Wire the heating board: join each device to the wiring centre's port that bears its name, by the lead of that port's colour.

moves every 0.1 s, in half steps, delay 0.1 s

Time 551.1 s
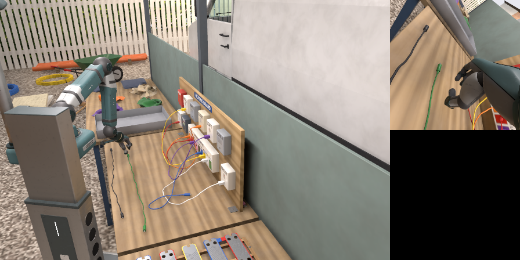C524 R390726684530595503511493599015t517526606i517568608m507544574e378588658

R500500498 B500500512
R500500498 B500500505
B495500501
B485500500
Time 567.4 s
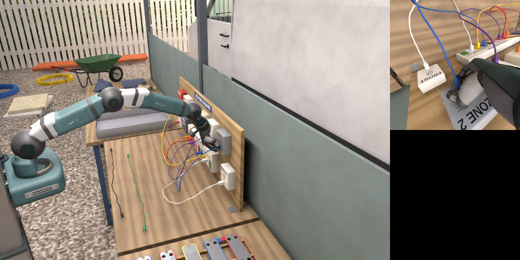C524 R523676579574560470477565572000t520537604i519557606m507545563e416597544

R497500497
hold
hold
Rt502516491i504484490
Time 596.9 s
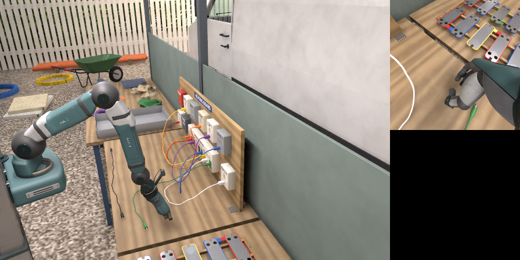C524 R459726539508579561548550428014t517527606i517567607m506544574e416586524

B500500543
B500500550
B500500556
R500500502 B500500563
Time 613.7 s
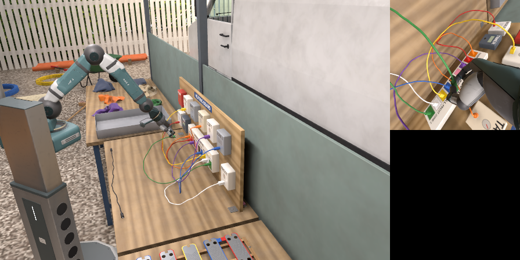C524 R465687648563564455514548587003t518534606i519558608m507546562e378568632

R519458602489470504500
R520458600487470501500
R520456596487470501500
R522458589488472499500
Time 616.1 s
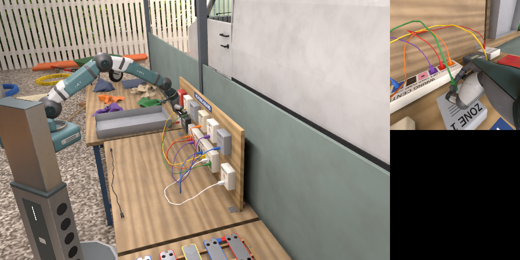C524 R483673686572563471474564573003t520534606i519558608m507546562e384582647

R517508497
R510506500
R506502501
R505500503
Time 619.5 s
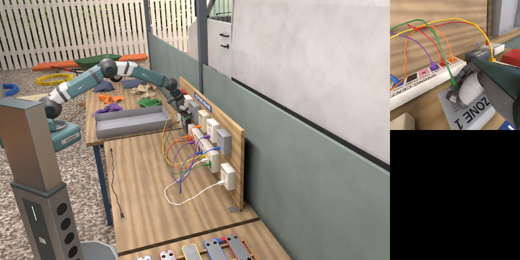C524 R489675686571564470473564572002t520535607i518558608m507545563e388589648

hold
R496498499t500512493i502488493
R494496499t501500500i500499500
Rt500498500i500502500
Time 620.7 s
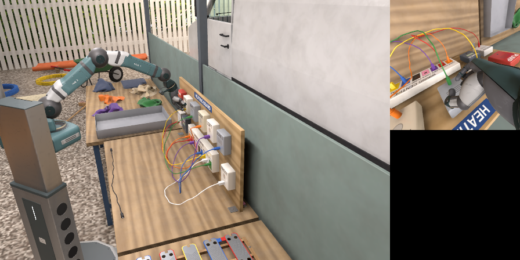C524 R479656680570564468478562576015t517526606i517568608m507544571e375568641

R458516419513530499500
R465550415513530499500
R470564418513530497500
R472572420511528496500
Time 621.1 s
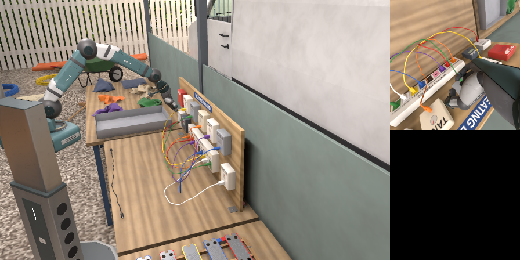C524 R471658665564566461494556583014t517526606i517568608m507543574e370562636

R472572420511526496500
R472572420509526496500
R470570420509526494500
R466568419509526494500
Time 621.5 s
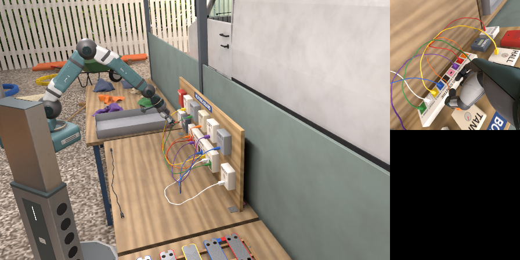C524 R464674648558568454512549587014t517526606i517568608m507543574e372562631

R464566419509526494500
R463564416509526494500
R461560414509528494500
R457556413509528494500
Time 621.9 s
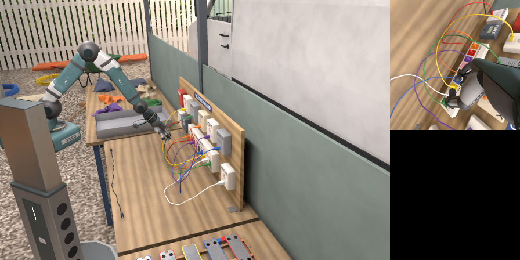C524 R456689629550569448534540585014t517526606i517568608m507543574e377565624

R453554412508528491500
R451550412508528491500
R451546412508528491500
R449544411508530491500
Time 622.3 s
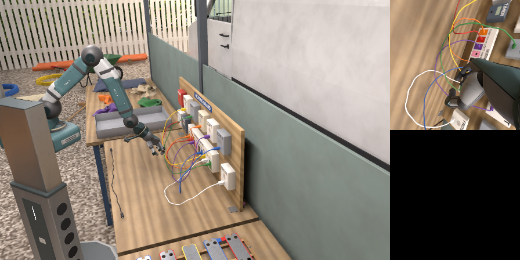C524 R446701611543570443553532578014t517526606i517568608m507543574e382570616

R447542411508530490500
R446538409506532489500
R442534408506532489500
R440532407506532489500
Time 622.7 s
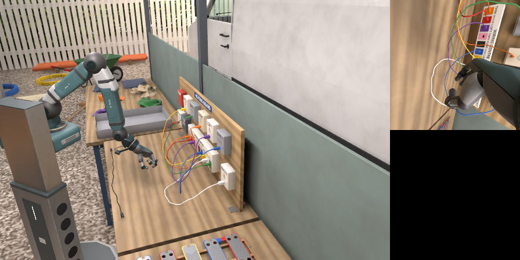C524 R434709592534571438572523566014t517526606i517568608m507543574e387576604

R440530409504534489500
R440528409504534489500
R438528409504536489500
R438528409505536487500
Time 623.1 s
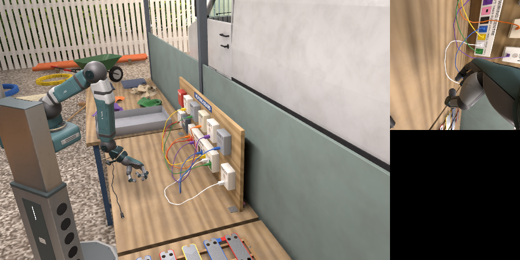C524 R421716574524571434587514547014t517526606i517568608m507543574e388584590

R437528411503536486500
R443528420501532488500
R451532430501528488500
R467536446500522492500
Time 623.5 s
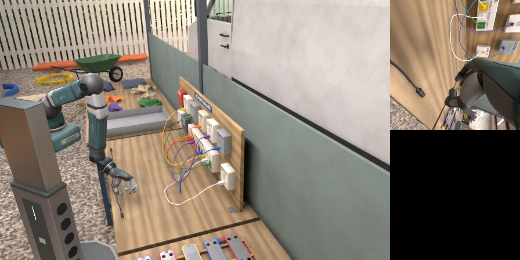C524 R410721558515571431596505527014t517526606i517568608m507543574e387592578

R480536461501514494500
R490522479
R495508493500502500500
hold
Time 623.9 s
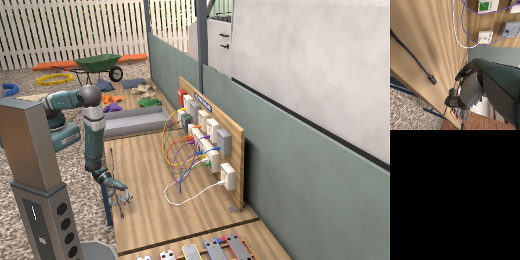C524 R405728550511571430599500515014t517526606i517568608m507543574e386601570

hold
hold
R500522502
R499542504
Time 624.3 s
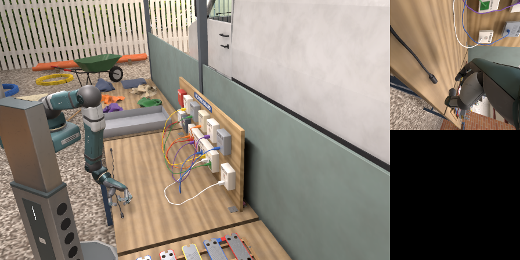C524 R405728550511571430599500515014t517526606i517568608m507543574e386601569

R499548504
R502544502
R500540500
R500534500
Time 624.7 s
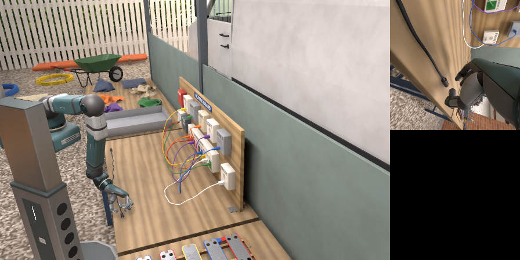C524 R405738550511571430599500516014t517526606i517568608m507543574e388610568

R502530498
R503524497
R500514498
hold
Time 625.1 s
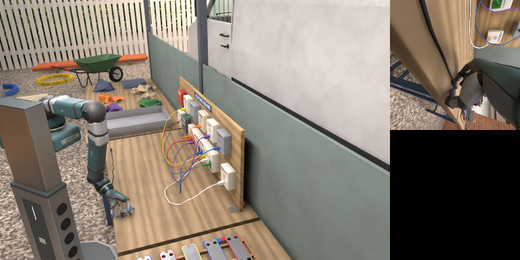C524 R405744550511571430599500515014t517526606i517568607m507543574e388618567

hold
Rt501504500i501495500
R500500500
hold
Rt500503500i500495500
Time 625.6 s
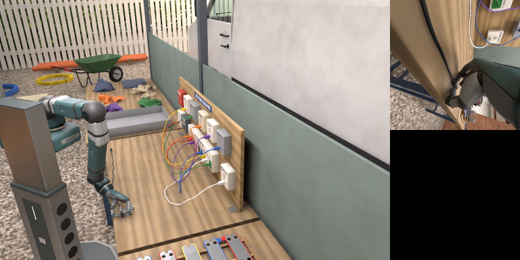C524 R405744550511571430599500515011t517529606i518565607m507543574e388617568

hold
Rt500498501i500496501
Rt500496500i500496500
Ri500495500
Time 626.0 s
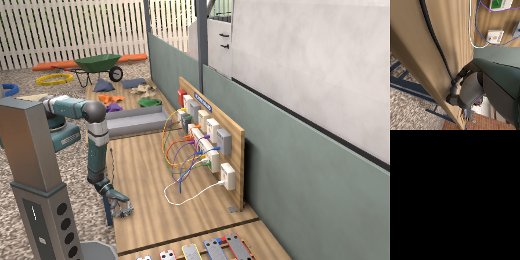C524 R405744550511571430599500515006t517531606i518561607m507543574e388617568

Ri501495500
R498500500i500495500
R498494502i500495500
R498484502i501495500
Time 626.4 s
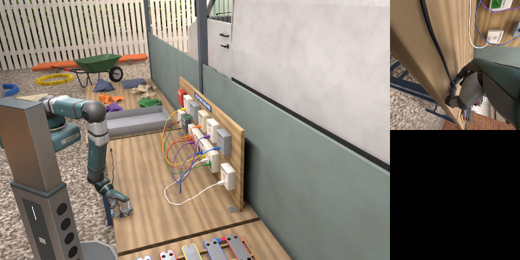C524 R405743550511571430599500515007t517527606i519556608m507543574e388617568

R499468504t500502500i500499499
R496458507t501507498i501495496m500500498
R496456507t501511496i502492494m500500497
R496462507t501511495i502490493
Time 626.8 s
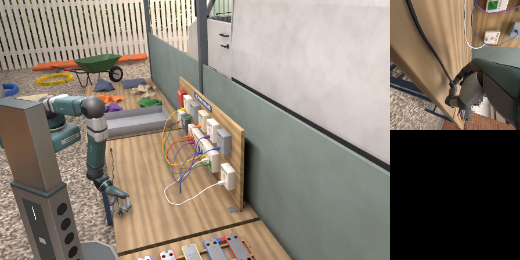C524 R405738551511571430599500516005t517529606i519554608m507543574e388611568

R499476506500500500500t500511494i502486492m500500497
R500492502m500500497
Rm500500497
Rm500500497
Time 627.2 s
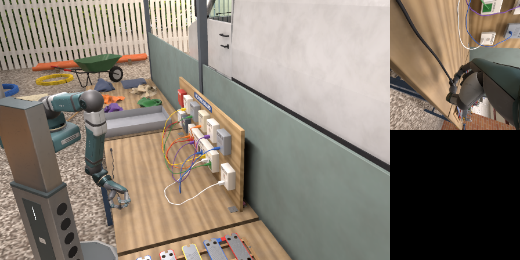C524 R404732552511571431599500516002t518533607i520556609m507544570e387606569

hold
Rt501509494m500500497
R507494506498496502500
R526478522495486505500m500500497
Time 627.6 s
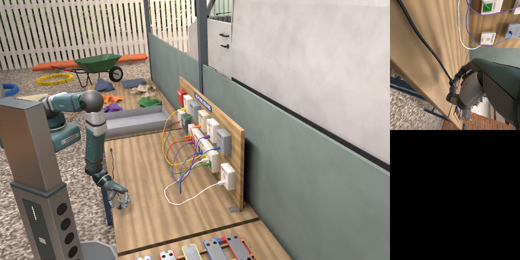C524 R404732552511571431599500516002t518533607i520556610m507544566e387606569

R543466540492476509500
R551468558490470510500
R554476571490466510500m500501498
R555480577490466510500
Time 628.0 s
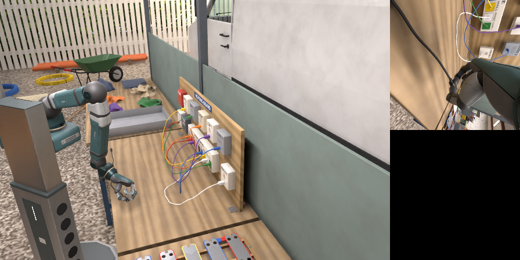C524 R414726561520568429594508534002t518533607i520556610m507544564e390599577

R554482581492466509500
R553484585492466509500
R553486587490466508500
R555486587490466508500
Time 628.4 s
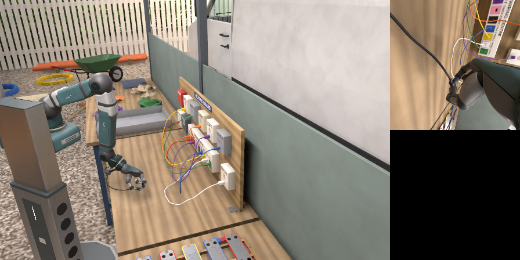C524 R427722580535564432580518558003t518533607i520556610m507545563e394592595

R555486589490466508500
R554486591490466510500
R554488591490466510500
R556488592490466510500
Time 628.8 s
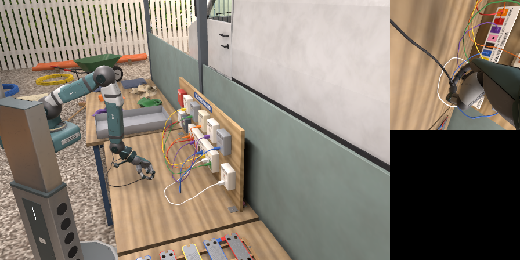C524 R437720596546562436564527572003t518533607i520556610m507545562e394589606

R556490594490468510500
R556490594490468510500
R556488594488468510500
R556488592488468510500
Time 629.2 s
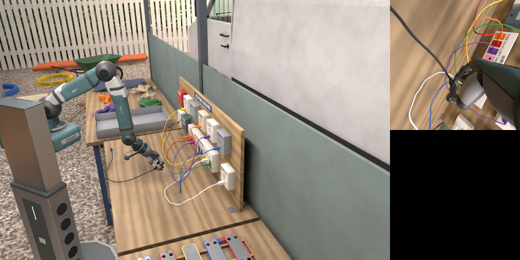C524 R451717617557560444540539583003t518533607i520556610m507545562e393585621

R554490591488470510500
R556490592488470510500
R558490592485470511500
R558490590485470513500
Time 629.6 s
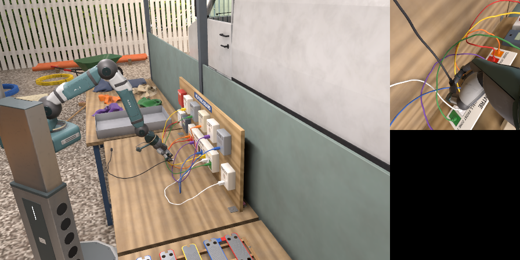C524 R464715636564559452518549585003t518533607i520556610m507545562e392586630

R559490588485470513500
R562490585485470515500
R561490578485472515500
R559492570485474515500
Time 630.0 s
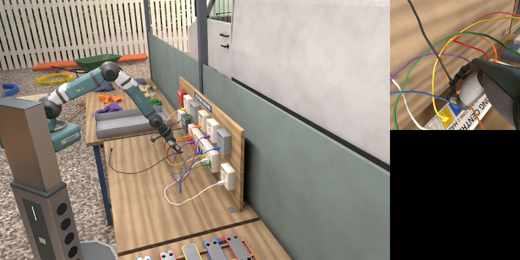C524 R475713652567561458497559581003t518533607i520556610m507545562e393590636

R557494557487478514500
R552496542489482512500
R541496527492488509500
R522498513
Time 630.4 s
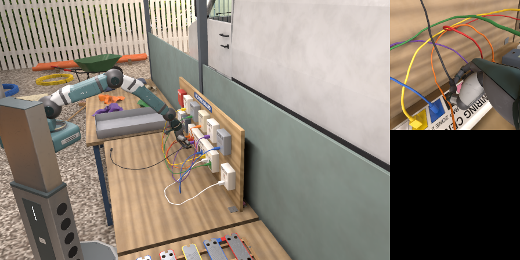C524 R487712662567564462479565573003t518533607i520556610m507545562e395601641

R505498503500498500500
R500498500500498500500
hold
hold
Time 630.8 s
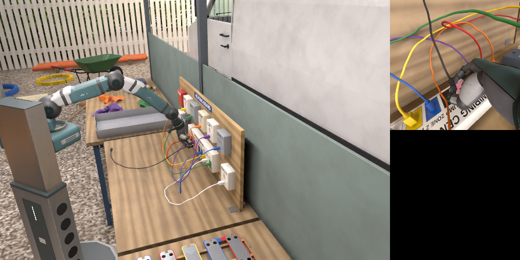C524 R488712663567564463477566572003t518533607i520556610m507545562e396604642

hold
hold
R511506488498498502500
R521512476496496501500
R526514475496496501500
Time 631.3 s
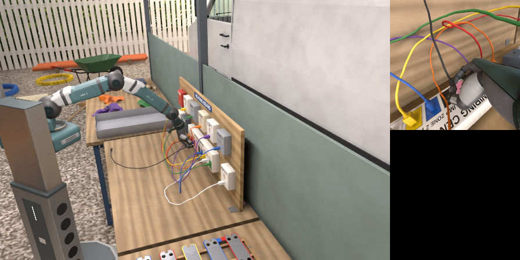C524 R490713662567564463476566571003t518533607i520556610m507545562e397607641

R524510483496496501500
R516508493t501512493i502484490
R509504498
R506504501
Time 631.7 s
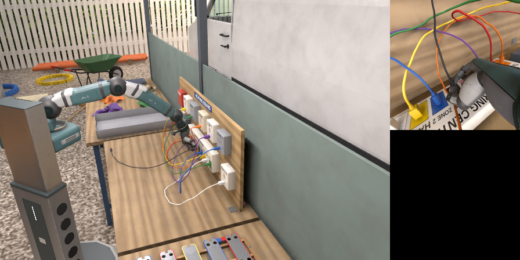C524 R494715659568564463474568569003t518533607i519556610m507545562e399611640

R506500501
R508500502
R508498502
R510498502
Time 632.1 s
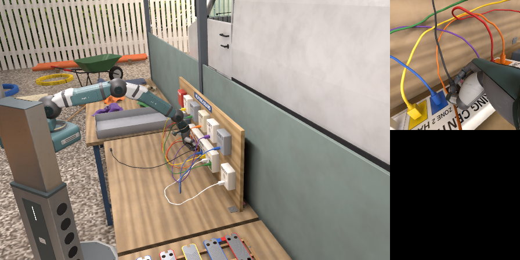C524 R495715659568564463474568569003t519532608i518556610m507545562e399613640

R510498502500500500500
hold
R508498502
hold
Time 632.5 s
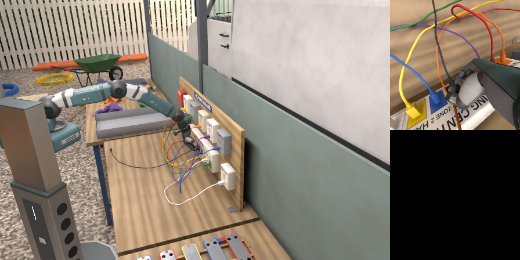C524 R496715660567564463474568569003t520532608i518556610m507545562e399614640

hold
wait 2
R508498500
R510496500
R512496501
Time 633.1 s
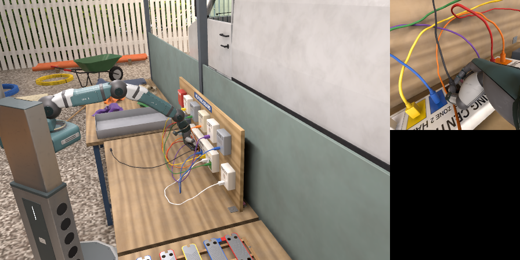C524 R496715660567564463474568569003t520532608i518556609m507545562e399615640

hold
hold
hold
hold
R511498498
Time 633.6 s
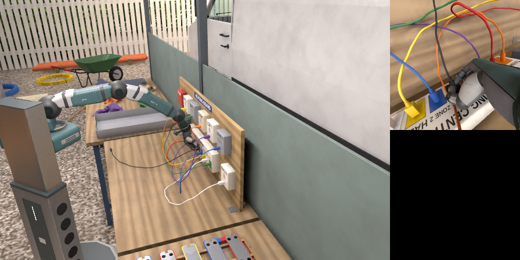C524 R497715660567564463473568568003t520532608i518556609m507545562e399615640

hold
R510498500
hold
hold
